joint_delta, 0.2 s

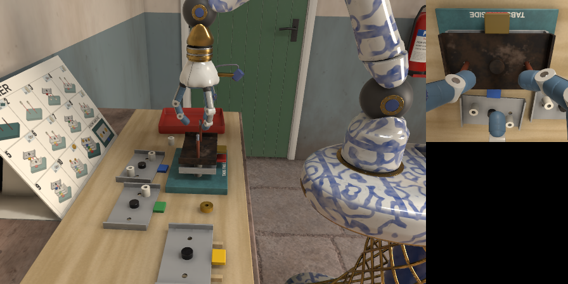R joints 8 18 10 102 -3 60 -58, 497 0 165, 0 0 -100, 49 87 0, 47, tips 0 -32 147, 27 16 147, -27 16 147. Torso joints 526. Base. Camera 440 758 487, 3 -89 -45, -100 -4 2

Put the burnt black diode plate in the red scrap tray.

R499513499515497473502491t500505500i496498500m505497500 B500500500
